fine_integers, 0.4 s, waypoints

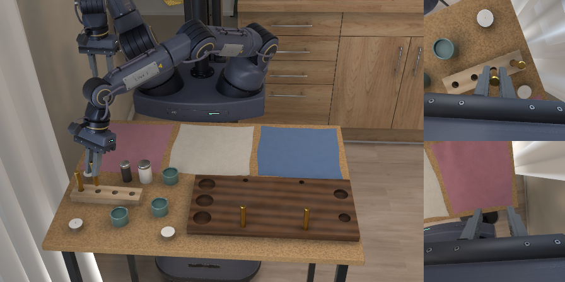R 291 -265 237, 9 0 -100, -10 -100 0, 40. L 588 -239 106, 30 -16 -94, -47 -88 0, 13. Base. Camera 1626 215 1026, -79 -9 -61, -9 100 -3
29133,-26473,23706,31349,-1496,1348,3980,58832,-23859,10630,29238,-7326,5173,1345,0,0,0

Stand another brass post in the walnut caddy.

29132,-26453,23710,31343,-1495,1347,3980,57041,-8264,12481,30072,-4562,5293,896,13,-1,-1
